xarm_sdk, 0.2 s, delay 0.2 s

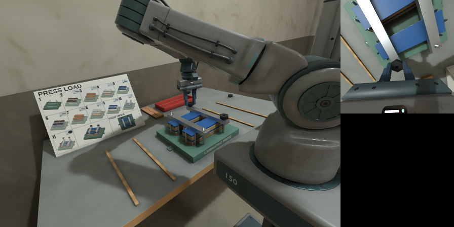R -34 -475 119, 0 0 -100, 96 -29 0, 30. Base. Camera 416 104 404, -45 -79 -42, -84 53 -10
arm.set_servo_cartesian([-33.9, -475.2, 119.0, 179.9, 0.1, 72.9])
arm.set_gripper_position(234)
base.move(0.0, 0.0, 0.0)

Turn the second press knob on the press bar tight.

arm.set_servo_cartesian([-35.1, -475.8, 117.2, 179.9, 0.1, 85.4])
arm.set_gripper_position(335)
base.move(0.1, -0.1, 0.0)
